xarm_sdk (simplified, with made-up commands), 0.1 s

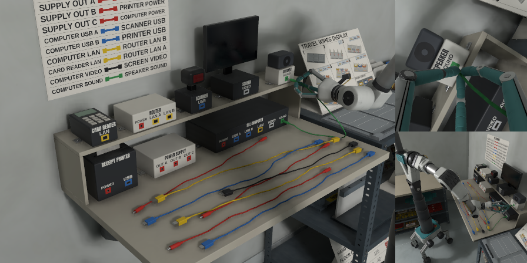R 396 -823 1036, 75 -65 -13, -9 9 -99, 3, tips 0 -10 200, 6 3 200, -6 3 200. Base. Camera 107 860 1621, 35 -84 -42, -93 -38 -1
arm.set_servo_cartesian([396.1, -823.4, 1036.4, -97.4, 0.3, -131.0])
arm.set_gripper_position(13)
arm.move_thumb(0.0, -9.7, 199.6)
arm.move_index(5.6, 3.0, 199.8)
arm.move_middle(-6.3, 3.2, 200.4)
base.move(0.0, 0.0, 0.0)

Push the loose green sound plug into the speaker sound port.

arm.set_servo_cartesian([399.8, -824.6, 1035.6, -97.4, 0.3, -131.0])
arm.set_gripper_position(0)
arm.move_thumb(0.0, -2.9, 197.8)
arm.move_index(1.2, -1.3, 198.0)
arm.move_middle(-1.0, -1.4, 197.9)
base.move(0.0, 0.1, 0.0)
